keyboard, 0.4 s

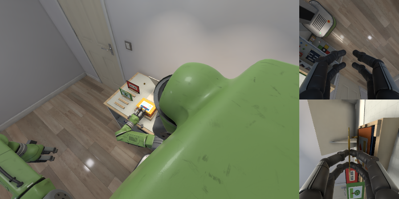R -53 720 410, 55 9 83, -6 100 -7, 0, tips 18 -5 146, 18 7 146, -18 7 146, -18 -5 146. L -531 604 63, 0 100 0, -99 0 -12, 15, tips 19 16 146, 18 -15 146, -18 -16 147, -18 16 147. Base. Head -54 54. Camera 827, 0 81 58, 100 0 0

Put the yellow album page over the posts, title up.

R> f1
